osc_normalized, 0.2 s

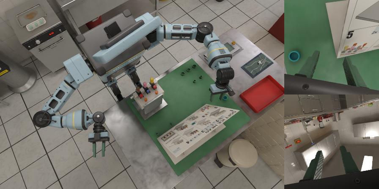R 499 -409 176, 87 -49 -1, 49 87 0, 37. L 616 372 115, 30 -18 -93, -41 -91 5, 53. Base. Camera 709 -186 1180, -34 16 -93, 56 83 -6

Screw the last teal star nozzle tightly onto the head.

[0.000, 0.000, 0.000, 0.000, 0.000, 0.000, 0.33, 0.020, 0.296, -0.090, 0.049, 0.054, 0.179, 0.04, 0.000, 0.000, 0.000]
